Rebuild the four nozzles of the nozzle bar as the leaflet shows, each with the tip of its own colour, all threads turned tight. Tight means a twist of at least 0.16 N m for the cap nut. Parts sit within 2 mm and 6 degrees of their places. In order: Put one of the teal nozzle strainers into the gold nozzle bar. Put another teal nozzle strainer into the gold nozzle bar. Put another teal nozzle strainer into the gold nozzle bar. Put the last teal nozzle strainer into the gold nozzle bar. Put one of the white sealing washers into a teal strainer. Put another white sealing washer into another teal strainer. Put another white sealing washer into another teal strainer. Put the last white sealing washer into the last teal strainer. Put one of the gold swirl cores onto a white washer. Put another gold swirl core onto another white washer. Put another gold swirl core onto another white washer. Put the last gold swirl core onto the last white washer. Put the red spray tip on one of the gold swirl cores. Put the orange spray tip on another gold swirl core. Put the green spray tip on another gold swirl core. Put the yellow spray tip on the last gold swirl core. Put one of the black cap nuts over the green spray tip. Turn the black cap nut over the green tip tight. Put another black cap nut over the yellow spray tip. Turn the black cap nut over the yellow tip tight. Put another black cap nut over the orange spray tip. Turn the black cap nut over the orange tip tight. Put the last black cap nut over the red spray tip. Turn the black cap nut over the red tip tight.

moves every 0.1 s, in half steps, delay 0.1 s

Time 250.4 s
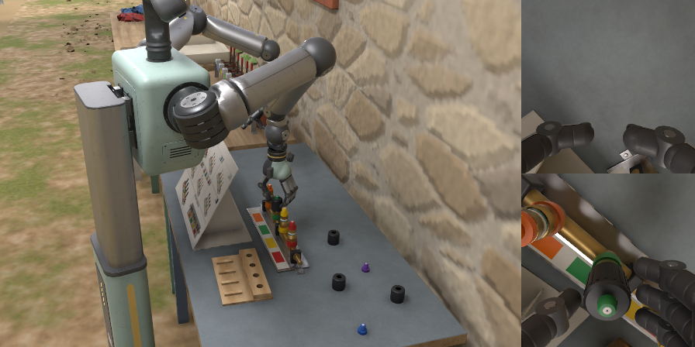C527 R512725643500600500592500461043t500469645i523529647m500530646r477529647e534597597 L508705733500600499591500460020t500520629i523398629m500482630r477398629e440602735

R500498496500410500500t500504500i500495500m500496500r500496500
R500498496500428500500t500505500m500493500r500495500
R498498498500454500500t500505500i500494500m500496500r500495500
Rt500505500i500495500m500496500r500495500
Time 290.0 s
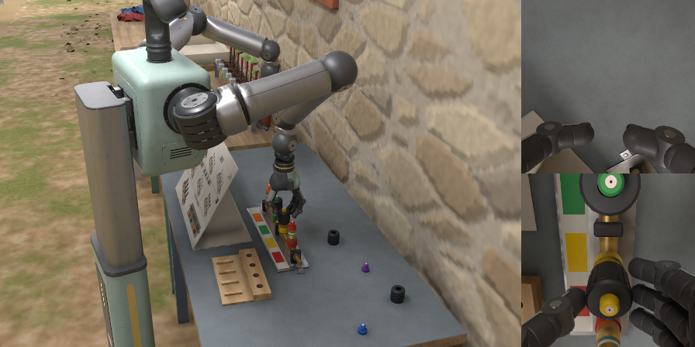C527 R517725624501600500594500534034t500474645i523524646m500525647r477524646e545601578 L508705733500600499591500460020t500520629i523398629m500482630r477398629e440602735

R498498498500506500500t500506498i500499500m500496499r500499500
R498500498502526500500t500514495i500495498m500490497r500495498
R498500498502552500500t500521492i500492497m500487496r500492497
R500498498502580498500t500517494i500494498r500494498
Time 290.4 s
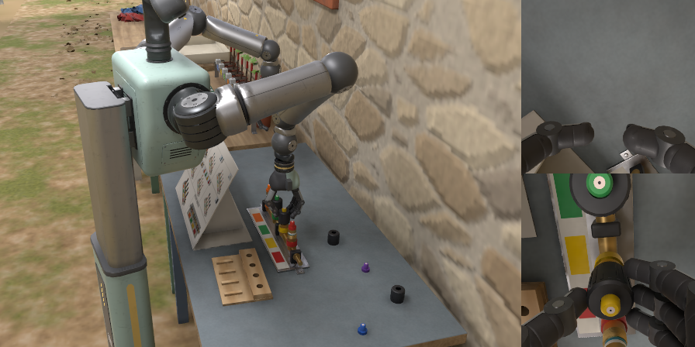C527 R517725624500600500598500521031t500477644i523520645m500525647r477520646e545601578 L508705733500600499591500460020t500520629i523398629m500482630r477398629e440602735

R502498500500598498500t500511497i500498500m500488498r500498500e507518491
R502498500500606498500t500510497m500488497
R502498498500608498500
R502498498502606498500t500511497m500487497r500499500
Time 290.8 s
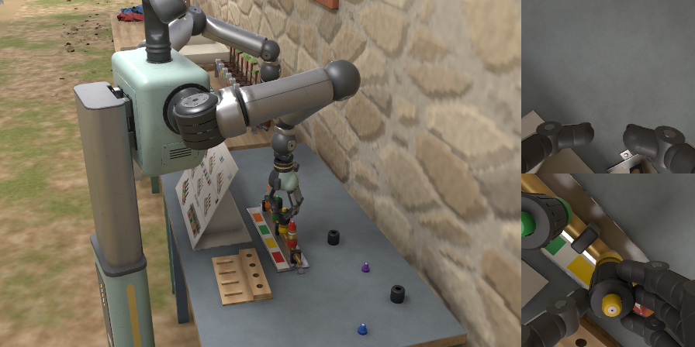C527 R517725624501600500586499449030t500478644i523516645m500526647r477516645e547606576 L508705733500600499591500460020t500520629i523398629m500482630r477398629e440602735

R502498498502606498500t500510497m500488497r500500501e508520487
R502498498502608498500t500508498m500489498
R502498496500608498500i500501500m500491498r500501500
R502498496500606500500t500506498i500502501r500502500
